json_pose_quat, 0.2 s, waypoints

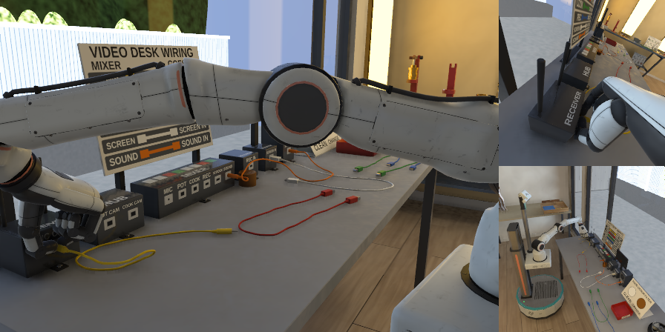R 704 400 33, 24 1 -97, 13 -99 2, 0, tips 23 54 154, 26 78 157, 9 64 89, -15 61 79, -31 60 72. Base. Camera -26 703 372, 65 -72 -25, -74 -67 0
{"arm": {"position": [0.704, 0.400, 0.033], "rotation": [0.003, 0.990, 0.066, 0.121], "gripper": 0.000, "thumb": [0.023, 0.054, 0.154], "index": [0.026, 0.078, 0.157], "middle": [0.009, 0.064, 0.089], "ring": [-0.015, 0.061, 0.079], "little": [-0.031, 0.060, 0.072]}, "base": [0.000, 0.000, 0.000]}

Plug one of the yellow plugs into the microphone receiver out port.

{"arm": {"position": [0.700, 0.400, 0.034], "rotation": [0.003, 0.991, 0.064, 0.119], "thumb": [0.027, 0.071, 0.145], "index": [0.030, 0.060, 0.146], "ring": [-0.014, 0.062, 0.079], "little": [-0.031, 0.059, 0.072]}}
